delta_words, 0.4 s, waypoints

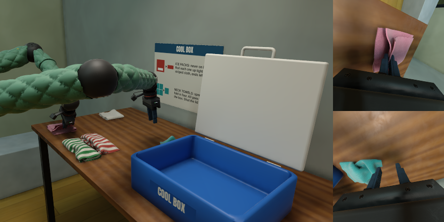R -58 394 1233, 11 99 8, -50 -1 86, 40. L -567 483 1347, -39 79 47, -50 -62 60, 4. Camera 525, 1 27 96, 100 -3 0

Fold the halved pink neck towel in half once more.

R right 0 L right 2 down 2 near 2 tipaway 1 tipleft 1 close 3
